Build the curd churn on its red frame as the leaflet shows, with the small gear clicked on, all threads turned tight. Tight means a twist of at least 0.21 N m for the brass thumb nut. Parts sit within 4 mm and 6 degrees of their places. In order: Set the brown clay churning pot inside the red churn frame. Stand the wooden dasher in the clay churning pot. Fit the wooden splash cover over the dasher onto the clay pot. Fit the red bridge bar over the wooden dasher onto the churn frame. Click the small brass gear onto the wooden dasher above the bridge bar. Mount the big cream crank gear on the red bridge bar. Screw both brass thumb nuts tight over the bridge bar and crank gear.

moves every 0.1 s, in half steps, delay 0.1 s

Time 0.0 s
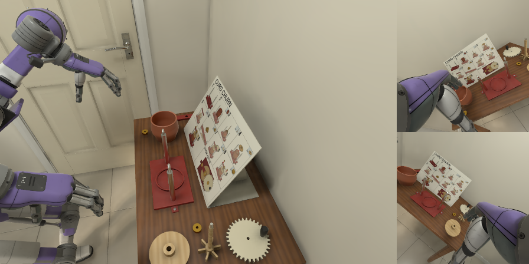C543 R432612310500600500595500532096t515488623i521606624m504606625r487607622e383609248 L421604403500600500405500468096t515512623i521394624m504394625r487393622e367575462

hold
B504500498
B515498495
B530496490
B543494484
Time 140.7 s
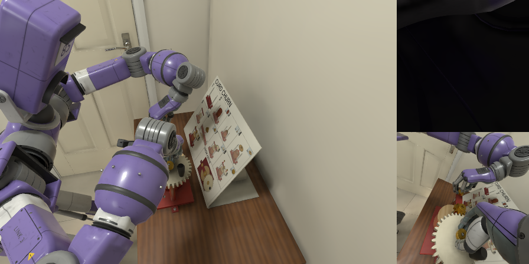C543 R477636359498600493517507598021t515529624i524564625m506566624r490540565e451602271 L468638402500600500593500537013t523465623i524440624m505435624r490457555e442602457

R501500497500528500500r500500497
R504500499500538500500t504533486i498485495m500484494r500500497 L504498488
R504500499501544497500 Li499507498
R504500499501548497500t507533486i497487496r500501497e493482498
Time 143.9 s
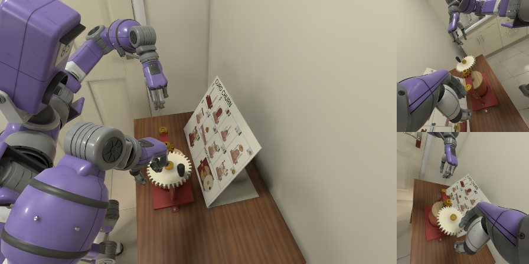C543 R470615336500600500553500585033t515523624i523571625m506570625r490540566e431602256 L462622421500600500451500587033t515477624i524429625m506429626r490460566e399594490

hold
hold
hold
hold
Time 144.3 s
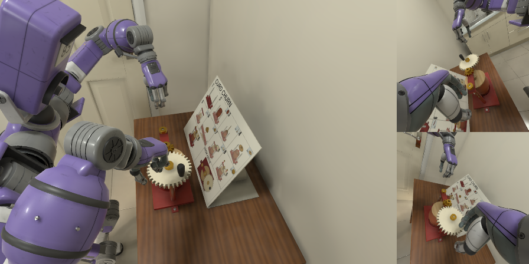C543 R470615336500600500553500585033t515523624i523571625m506570625r490540566e431602256 L462622421500600500447500585033t515477624i524429625m506429626r490460566e398595490

hold
hold
hold
hold
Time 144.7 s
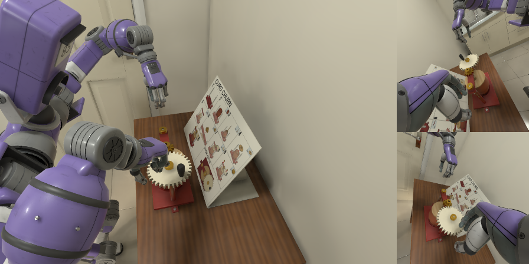C543 R470615336500600500553500585033t515523624i523571625m506570625r490540566e431602256 L462622421500600500447500585033t515477624i524429625m506429626r490460566e398595490

hold
hold
hold
hold
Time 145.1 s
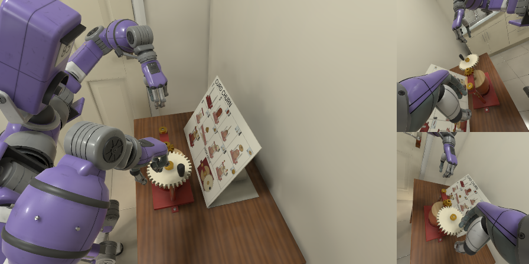C543 R470615336500600500553500585033t515523624i523571625m506570625r490540566e431602256 L462622421500600500447500585033t515477624i524429625m506429626r490460566e398595490

done
